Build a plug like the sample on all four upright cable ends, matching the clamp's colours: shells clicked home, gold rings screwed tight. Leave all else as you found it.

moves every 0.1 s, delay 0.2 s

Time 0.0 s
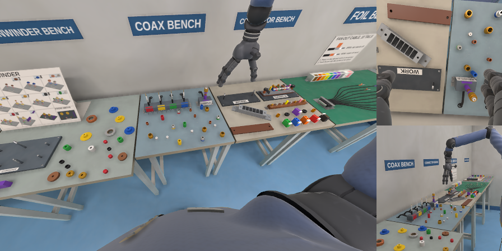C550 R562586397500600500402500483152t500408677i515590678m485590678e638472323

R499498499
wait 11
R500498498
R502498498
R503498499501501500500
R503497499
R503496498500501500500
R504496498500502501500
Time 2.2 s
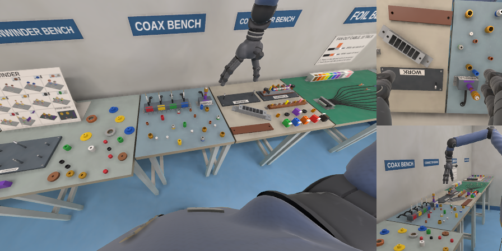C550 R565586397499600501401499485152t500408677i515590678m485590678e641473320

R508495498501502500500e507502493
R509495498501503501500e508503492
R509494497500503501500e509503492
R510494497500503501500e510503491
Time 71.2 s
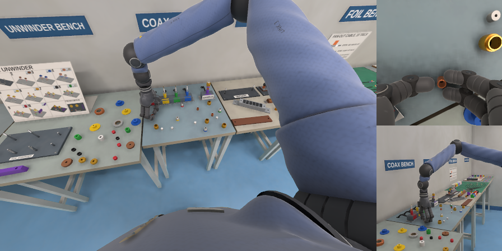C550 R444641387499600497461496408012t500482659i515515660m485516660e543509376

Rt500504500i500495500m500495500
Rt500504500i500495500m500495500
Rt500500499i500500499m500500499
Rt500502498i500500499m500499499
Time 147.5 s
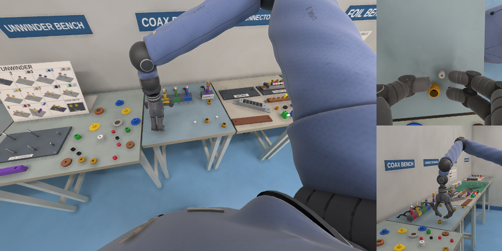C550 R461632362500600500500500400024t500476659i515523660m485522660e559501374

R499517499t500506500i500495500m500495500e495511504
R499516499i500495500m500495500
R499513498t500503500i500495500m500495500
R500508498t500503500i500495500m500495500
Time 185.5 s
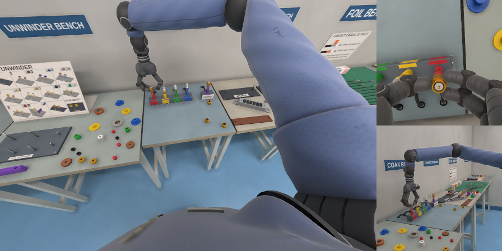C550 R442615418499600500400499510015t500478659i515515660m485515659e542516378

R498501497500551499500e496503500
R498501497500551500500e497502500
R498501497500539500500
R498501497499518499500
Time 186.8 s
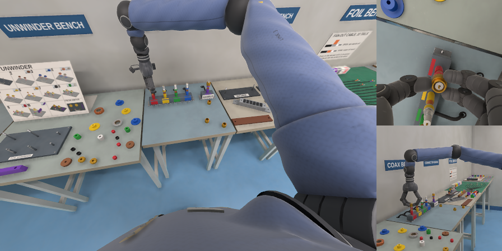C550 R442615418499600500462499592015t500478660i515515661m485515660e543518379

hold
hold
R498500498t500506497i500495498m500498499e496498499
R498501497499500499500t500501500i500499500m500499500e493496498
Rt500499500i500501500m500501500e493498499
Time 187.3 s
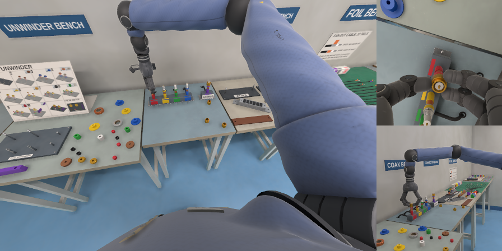C550 R442615418499600501462499592015t500478660i515515661m485515660e543518379

Rt500497500i500502500m500502500
R498499497t500496500i500504500m500504500e496497499
R498497497500499500500t500495500i500507500m500507500e496494498
R499494498500493500500t500498499i500507499m500508500e497498499
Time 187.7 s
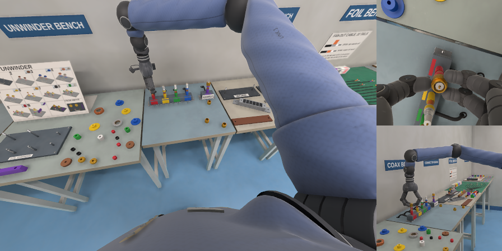C550 R442615418500600500462500593017t500476660i515517661m485516659e542516378

R500494498500483500500t500500499e498501500
R501496499500469500500t500502499m500503500e498497499
R500497499500456500500e496491497
R500498499501451500500
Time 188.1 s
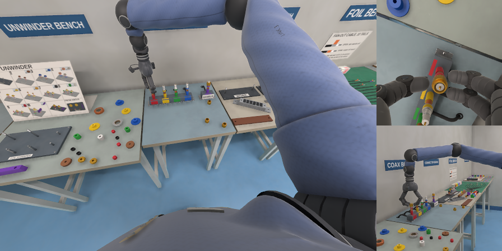C550 R442613417500600500452500588028t500473659i515524660m485524660e542514377

R499499500501449500500m500499500
R500499500500450500500e494486495
R500499500500449500500
R500498499500449500500
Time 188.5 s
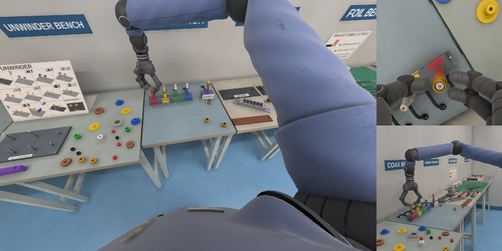C550 R442613417500600500408500538028t500474658i515525660m485525660e541509376

R499499499500448500500i500499500
R498498500500447500500e491485493
R499499499500447500500
R499498499501447500500e491483492
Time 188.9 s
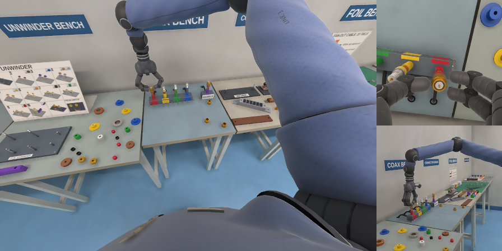C550 R442613418500600500406500465027t500474658i515525660m485524660e539502373

R500499499500447500500
R499498499500447500500e489483490
R499499499500447500500
R499499499500446500500
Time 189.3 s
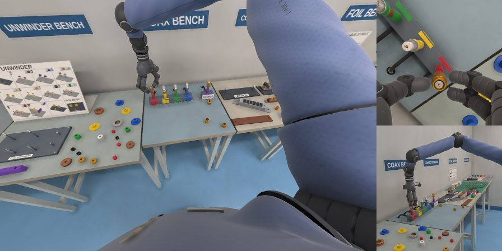C550 R442613418500600500456500410027t500474658i515524660m485524660e536495370

R499499499500446501500e488482489
R499499498500445501500
R499498498500445500500
R499499498500444500500
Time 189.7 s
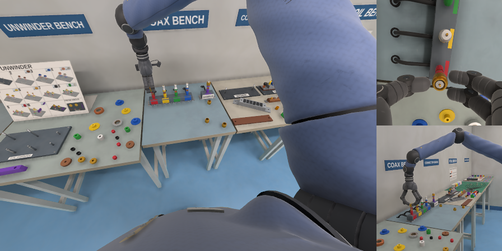C550 R441613418500600500533500405027t500474658i515524660m485524660e532486365

R498499499500444501500
R500500499500444501500e484484486
R500500498500444501500
R500500497500444500500
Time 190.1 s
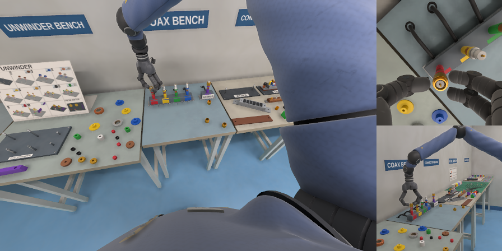C550 R441613418500600500591500458027t500474658i515524660m485524660e526478359

R500500498501445501500
R500500499500445501500
R500500498500447500500e486494491
R500500498500450500500e492500497
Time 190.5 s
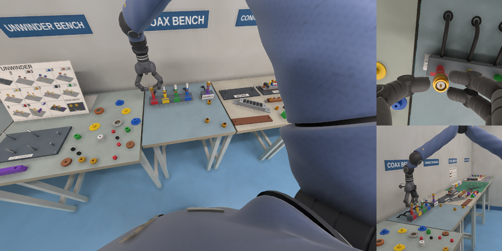C550 R441614418500600500593500536027t500474658i515524660m485524660e519471352

R500500498500465501500
R500500499500485501500
R499498500500497500500
hold
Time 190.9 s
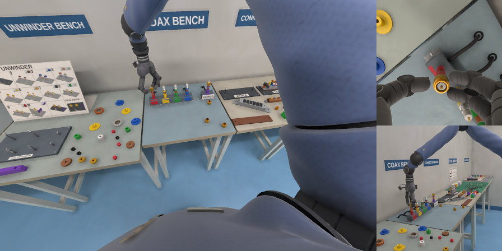C550 R442615417500600500550500587027t500474658i515524660m485524660e516468349

hold
Rt500501500i500499500m500499500e504507507
Rt500505500i500496500m500496500
hold
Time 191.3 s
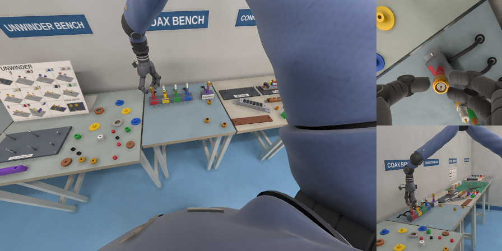C550 R441615417500600500547500588027t500474658i515524660m485524660e515468349

Rt500504500i500496500m500496500
R499499498500502500500t500503500i500496500m500496500
R499499498500506500500t500498500i500496500m500496500
R499499499501516500500t500499499i500499500m500499500
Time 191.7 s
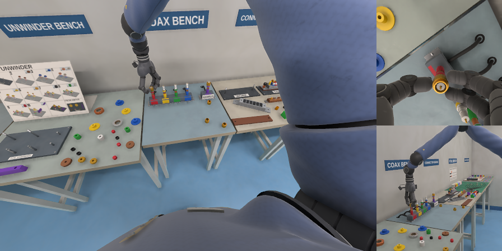C550 R441615417500600500547500588019t500479659i515520660m485520660e516469350

R499499499501529499500t500502498i500498499m500498499
R499499499500542499500t500506497i500496498m500496498
R499499499500550500500t500506497
R499499499500553500500t500507497i500494497m500494497
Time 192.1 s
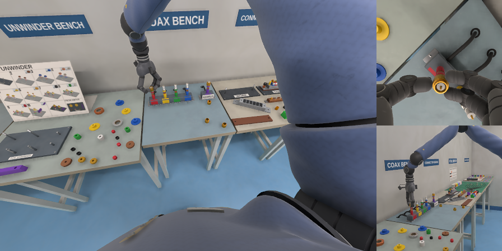C550 R441615418500600500566500575017t500479658i515518660m485519660e519471352

R499499499500554500500t500506498m500495498
R499499499500555500500m500495498
R499499499500554500500
R499499499500554499500
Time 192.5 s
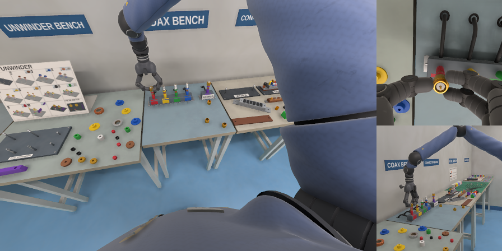C550 R441615418500600500600500510015t500480658i515518660m485518659e526478359

R499499499500554499500
R499498499500554500500
R499498499500554500500e509522512
R499499498500555500500
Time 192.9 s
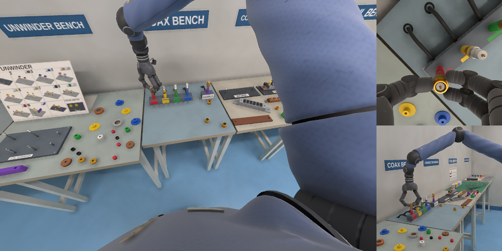C550 R441615418500600500577500437015t500480658i515518660m485517660e532487365

R499498498501554499500
R499498498500554499500
R499499498500552500500e504519509
R499498498500551500500
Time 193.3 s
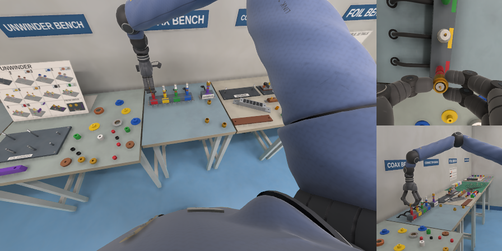C550 R442615418500600500509500400015t500480658i515518660m485517660e536495370

R499498498501552500500
R499499498500551499500
R499499498500552499500e501517506
R498498498500552500500
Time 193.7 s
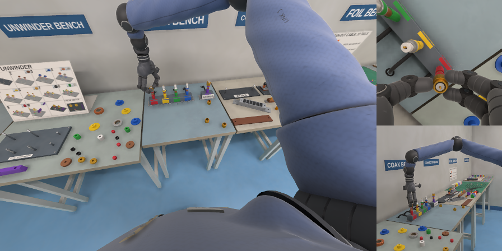C550 R442615418500600500439500421015t500480658i515518660m485517660e540503374

R498498497500552500500
R498498498500551500500
R498498498500552499500e498515504
R498498497500550499500
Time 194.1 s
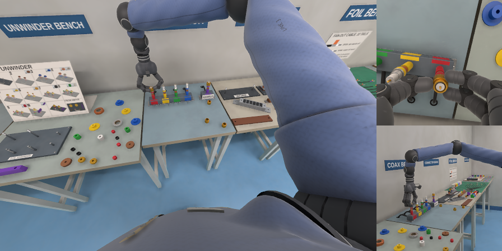C550 R442615418499600500401499484015t500480658i515517660m485517660e542510376

R497498498500548499500
R497498498500546500500e497507502
R497499498500547500500
R497498498500546500500e497505501
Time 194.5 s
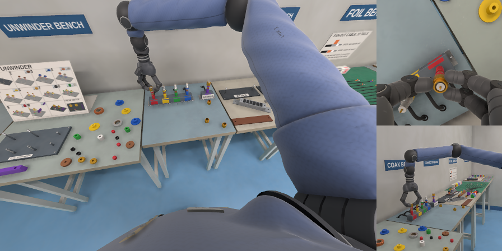C550 R442615417500600500415500553015t500480658i515517660m485517660e542516378

R497498498500531500500
hold
R498498498500502500500
hold
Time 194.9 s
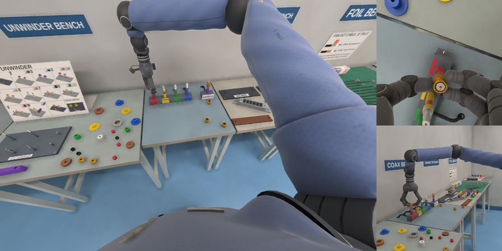C550 R442615417500600500460500592015t500480658i515517660m485517660e542517378

R499499499500500500500
hold
hold
hold
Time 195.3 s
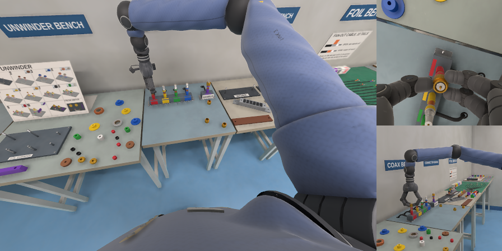C550 R442615417499600500463500593015t500480658i515517660m485517660e543517378

R499499499500500500500
hold
hold
Rt500507496
hold
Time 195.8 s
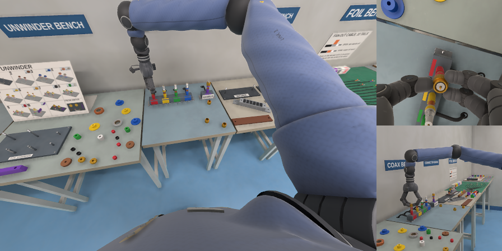C550 R442615417499600500463500593015t500480658i515517660m485517660e543517379

Rt500504498i500497499m500498499
R498498498t500500501i500499500m500499500e495494498
R497498498500499499500t500498500i500502500m500502500
Rt500497500i500503500m500503500
Rt500496500i500504500m500504500
R499497499t500496500i500504500m500504500e497494498
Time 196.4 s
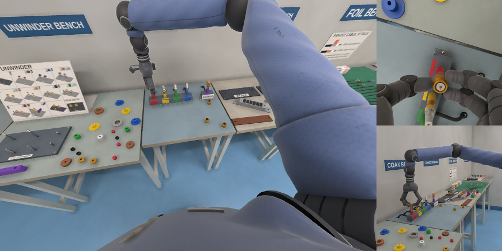C550 R442615417500600500462500593018t500478659i515518660m485518660e542515378

R500496499500496500500t500498500i500503500e497496499
R500495499500489500500i500502500m500503500e498500500
R500497499500476500500
R500498499500462500500i500501500m500501500
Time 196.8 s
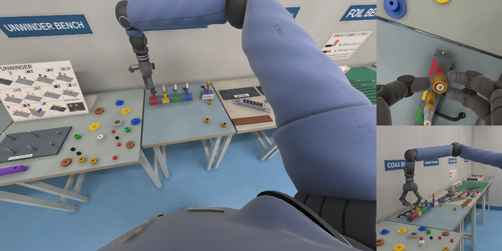C550 R442614417500600500458500591026t500474659i515523660m485523660e542513377

R500498499500453500500
R500498500500450500500e495488496
R500498500500450500500
R499499500500449500500
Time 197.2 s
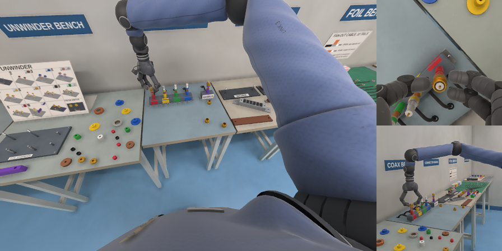C550 R442614417500600500416500555027t500474659i515524660m485524660e541511376

R499499499500448500500e494486494
R499499499500448500500
R499498499501447500500e493482492
R499499499500447500500
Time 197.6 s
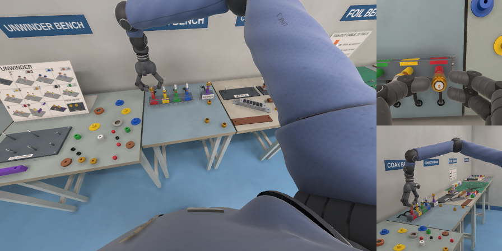C550 R442614418500600500401500484027t500474659i515524660m485524660e540505374

R500498500500448500500
R500499499500447500500e492485492
R499499499500446501500
R498499498500446501500e489482490
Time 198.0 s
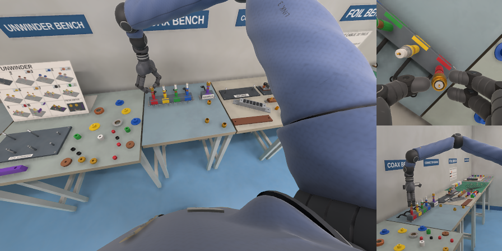C550 R442614418500600500440500420027t500474659i515524660m485524660e537497371

R499498499500447500500
R499498499500446500500
R498499499500446500500
R499499499500445501500e486482487
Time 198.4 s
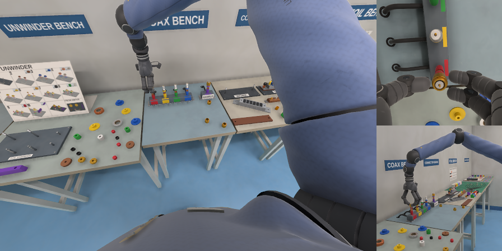C550 R442614418500600500513500401027t500474659i515524660m485524660e533488366

R499499498500444501500
R499498498500445501500
R499499498501444500500
R499500498501444500500
